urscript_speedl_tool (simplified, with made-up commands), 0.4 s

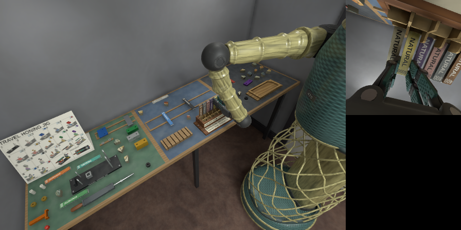R 212 801 904, -53 -1 85, -85 0 -53, 24. Base. Camera 954, -8 71 70, 99 11 0

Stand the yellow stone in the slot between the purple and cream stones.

speedl(in_tool([0.009, -0.001, 0.003, -0.02, 0.10, 0.00]), a=5)
rq_move(222)
set_base([0.000, 0.000, 0.000])
